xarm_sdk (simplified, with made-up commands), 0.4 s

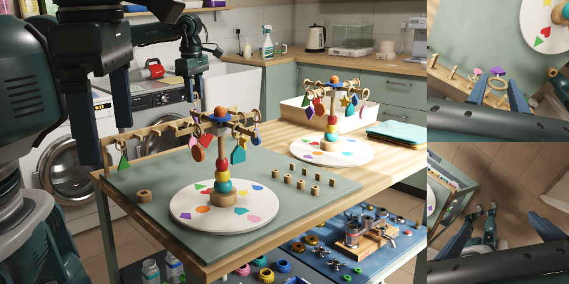R 339 -271 1237, 0 0 -100, 0 -100 0, 110. L 345 483 1099, 1 1 -100, -47 -88 -1, 37. Base. Camera 489 -680 1372, -8 94 -34, 100 6 -5
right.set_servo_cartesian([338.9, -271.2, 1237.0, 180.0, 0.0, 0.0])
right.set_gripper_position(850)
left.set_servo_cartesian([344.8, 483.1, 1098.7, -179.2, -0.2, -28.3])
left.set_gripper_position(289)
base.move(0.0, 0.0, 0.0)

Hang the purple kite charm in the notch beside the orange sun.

right.set_servo_cartesian([339.3, -271.0, 1236.9, 180.0, 0.0, 0.0])
left.set_servo_cartesian([321.5, 373.5, 1140.9, -180.0, 0.1, -11.5])
left.set_gripper_position(243)
base.move(0.1, -0.1, 0.0)
